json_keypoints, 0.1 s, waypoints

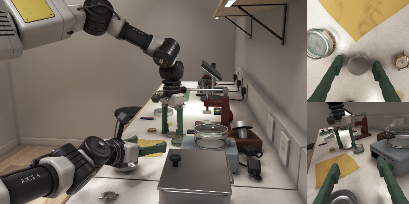R 546 377 73, 37 91 -21, 93 -38 0, 90. L 590 658 17, 0 0 -100, -73 69 0, 73. Camera 716 -479 410, -17 96 -23, 99 17 -2
{"right": {"points": [501.2, 268.0, 97.8, 494.8, 397.4, 72.9, 596.6, 355.8, 72.7]}, "left": {"points": [589.8, 657.6, 136.8, 556.6, 689.8, 16.8, 623.8, 626.1, 16.8]}}

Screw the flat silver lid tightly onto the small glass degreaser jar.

{"right": {"points": [500.9, 268.5, 97.3, 494.4, 397.9, 72.5, 596.2, 356.2, 72.3]}, "left": {"points": [588.8, 657.1, 136.5, 556.6, 689.7, 16.3, 623.6, 625.8, 16.7]}}
